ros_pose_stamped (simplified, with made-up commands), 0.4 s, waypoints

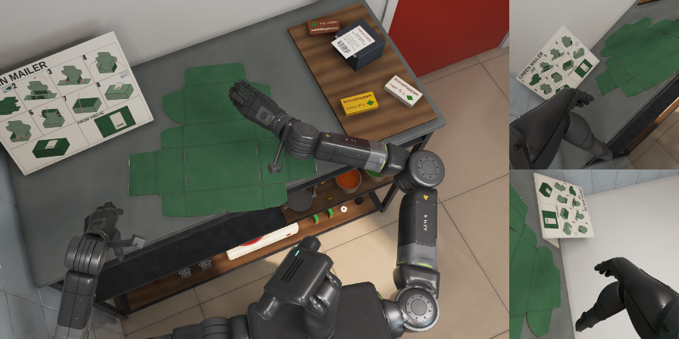R 656 45 1059, 77 2 -64, 37 81 46, 96, tips 15 -12 123, 21 106 124, 4 106 125, -13 107 122, -28 104 102. L 366 430 1028, 0 0 -100, -100 0 0, 96, tips 15 12 123, 21 -106 124, 4 -106 125, -13 -107 122, -28 -104 102. Base. Camera -51 112 2191, 41 -3 -91, -17 -98 -4
right_pose: {position: {x: 0.6565, y: 0.0454, z: 1.0586}, orientation: {x: 0.279, y: 0.861, z: 0.140, w: 0.401}}
right_gripper: {position: 0.0960}
right_thumb: {thumb_x: 0.0150, thumb_y: -0.0121, thumb_z: 0.1231}
right_index: {index_x: 0.0211, index_y: 0.1057, index_z: 0.1242}
right_middle: {middle_x: 0.0039, middle_y: 0.1064, middle_z: 0.1253}
right_ring: {ring_x: -0.0126, ring_y: 0.1067, ring_z: 0.1216}
right_little: {little_x: -0.0282, little_y: 0.1044, little_z: 0.1022}
left_pose: {position: {x: 0.3663, y: 0.4300, z: 1.0285}, orientation: {x: 0.707, y: -0.707, z: 0.000, w: 0.001}}
left_gripper: {position: 0.0960}
left_thumb: {thumb_x: 0.0150, thumb_y: 0.0120, thumb_z: 0.1231}
left_index: {index_x: 0.0211, index_y: -0.1057, index_z: 0.1242}
left_middle: {middle_x: 0.0040, middle_y: -0.1062, middle_z: 0.1253}
left_ring: {ring_x: -0.0126, ring_y: -0.1069, ring_z: 0.1215}
left_little: {little_x: -0.0282, little_y: -0.1044, little_z: 0.1022}
base: {forward: 0.0000, left: 0.0000, turn_left: 0.000}

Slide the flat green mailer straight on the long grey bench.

right_pose: {position: {x: 0.6478, y: -0.0088, z: 1.0085}, orientation: {x: 0.502, y: 0.839, z: 0.049, w: 0.203}}
right_thumb: {thumb_x: 0.0149, thumb_y: -0.0120, thumb_z: 0.1231}
right_index: {index_x: 0.0211, index_y: 0.1056, index_z: 0.1243}
left_pose: {position: {x: 0.3663, y: 0.4299, z: 1.0286}, orientation: {x: 0.707, y: -0.707, z: 0.000, w: 0.001}}
